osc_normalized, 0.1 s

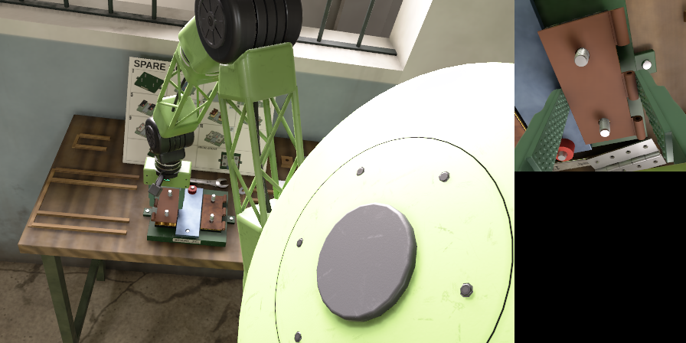R 603 -59 45, 0 0 -100, 62 79 0, 62. Base. Camera -124 412 1003, 50 -54 -68, -62 -77 15

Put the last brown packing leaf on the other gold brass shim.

[0.000, -0.001, -0.007, 0.000, 0.000, 0.000, 0.05, 0.000, 0.000, 0.000]
